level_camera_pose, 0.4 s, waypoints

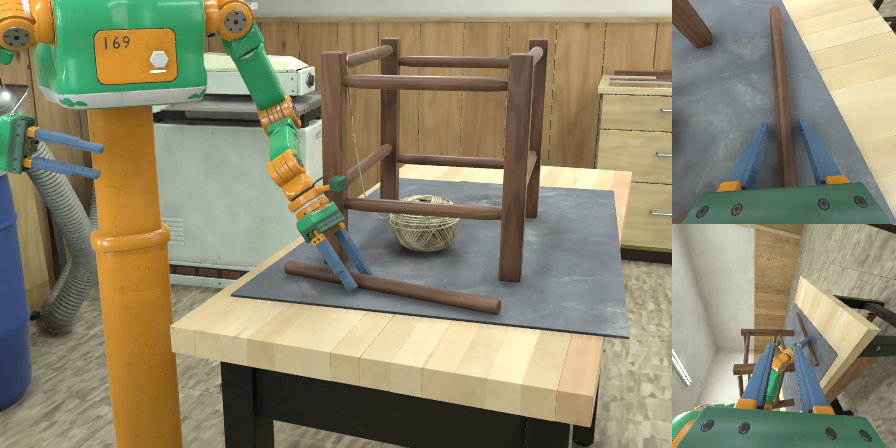R -366 238 1153, 97 23 -3, -23 97 0, 28. L 32 478 1281, 54 80 -27, -51 5 -86, 46. Camera 499, 0 28 96, 100 1 0
R408560538597523497477597500028 L508619570554580473449505414046

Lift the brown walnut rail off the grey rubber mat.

R408560538597522498478597500028 L508619570554580473449505414000
